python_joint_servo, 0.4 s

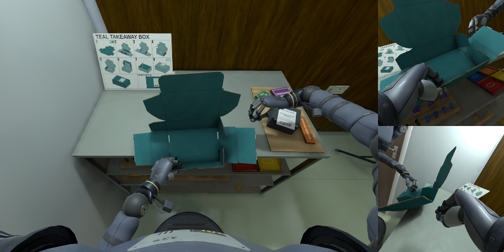R joints 64 50 -84 53 -23 84 85, 528 -273 931, -20 56 -81, 15 83 54, 0, tips 14 40 124, 21 49 125, 4 49 125, -12 51 122, -28 53 109. L joints -31 11 -20 120 19 -18 3, 360 41 818, 38 -50 -78, -87 11 -49, 0, tips 16 -40 124, 20 -52 125, 6 -52 125, -12 -50 121, -27 -49 109. Torso joints 736. Base. Head 0 54. Camera 122 0 1438, 59 0 -81, 0 -100 0
right.servo_j([1.120, 0.869, -1.459, 0.924, -0.404, 1.472, 1.488])
right.gripper.move(0.000)
right.move_thumb(0.014, 0.040, 0.124)
right.move_index(0.021, 0.049, 0.125)
right.move_middle(0.004, 0.049, 0.125)
right.move_ring(-0.012, 0.051, 0.122)
right.move_little(-0.028, 0.053, 0.109)
left.servo_j([-0.546, 0.192, -0.349, 2.097, 0.328, -0.311, 0.052])
left.gripper.move(0.000)
left.move_thumb(0.016, -0.040, 0.124)
left.move_index(0.020, -0.052, 0.125)
left.move_middle(0.006, -0.052, 0.125)
left.move_ring(-0.012, -0.050, 0.121)
left.move_little(-0.027, -0.049, 0.109)
torso.move(0.736)
base.move(0.000, 0.000, 0.000)
head.move(0.000, 0.943)

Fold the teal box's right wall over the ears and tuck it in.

right.servo_j([1.120, 0.864, -1.459, 0.914, -0.404, 1.476, 1.488])
right.move_thumb(0.014, 0.043, 0.123)
right.move_index(0.022, 0.050, 0.125)
right.move_ring(-0.012, 0.052, 0.122)
left.servo_j([-0.505, 0.228, -0.362, 2.091, 0.345, -0.373, 0.054])
left.move_thumb(0.021, -0.078, 0.102)
left.move_index(0.019, -0.031, 0.114)
left.move_middle(0.005, -0.041, 0.119)
left.move_ring(-0.012, -0.046, 0.119)
left.move_little(-0.027, -0.048, 0.108)
